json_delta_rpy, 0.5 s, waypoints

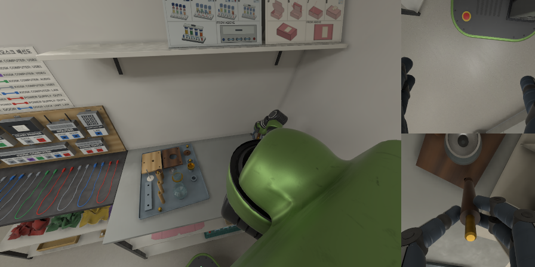R 261 -817 968, -4 1 -100, -99 15 4, 11, tips 0 -15 145, 12 15 146, -12 13 145. L 74 220 742, 13 0 -99, -99 0 -13, 126, tips 0 75 145, 12 -74 147, -12 -74 147. Base. Head -47 41. Camera 88 -65 1616, 52 -55 -65, -73 -68 0

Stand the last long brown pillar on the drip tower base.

{"right": {"position": {"x": 0.5, "y": 1.5, "z": -3.5}, "rotation": {"roll": -0.7, "pitch": -2.1, "yaw": 0.0}, "grip": 0.00, "thumb": {"thumb_x": 0.0, "thumb_y": 10.5, "thumb_z": -3.7}, "index": {"index_x": 0.0, "index_y": -11.4, "index_z": -3.9}, "middle": {"middle_x": 0.0, "middle_y": -6.9, "middle_z": -2.8}}, "left": {"rotation": {"roll": -0.1, "pitch": 0.0, "yaw": 0.0}}, "base": {"forward": -0.1, "left": 0.2, "turn_left": 0.0}}
